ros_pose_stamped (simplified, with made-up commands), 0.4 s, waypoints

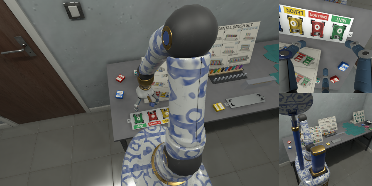R 391 43 117, 0 -1 -100, 33 94 0, 115, tips 0 -65 146, 57 33 147, -57 33 147. Base. Head -10 57. Camera 9 139 799, 54 -10 -83, -17 -98 0
pose: {position: {x: 0.3912, y: 0.0432, z: 0.1169}, orientation: {x: 0.169, y: 0.986, z: -0.002, w: 0.001}}
gripper: {position: 0.1153}
thumb: {thumb_x: 0.0000, thumb_y: -0.0655, thumb_z: 0.1464}
index: {index_x: 0.0567, index_y: 0.0328, index_z: 0.1466}
middle: {middle_x: -0.0571, middle_y: 0.0330, middle_z: 0.1466}
base: {forward: 0.0000, left: 0.0000, turn_left: 0.000}
head: {pan: -0.174, tilt: 0.988}

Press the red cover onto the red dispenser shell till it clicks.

pose: {position: {x: 0.4587, y: 0.1272, z: 0.1090}, orientation: {x: 0.000, y: 1.000, z: 0.001, w: 0.000}}
gripper: {position: 0.0864}
thumb: {thumb_x: 0.0000, thumb_y: -0.0554, thumb_z: 0.1467}
index: {index_x: 0.0409, index_y: 0.0234, index_z: 0.1467}
middle: {middle_x: -0.0410, middle_y: 0.0235, middle_z: 0.1468}
base: {forward: -0.0002, left: 0.0002, turn_left: 0.000}
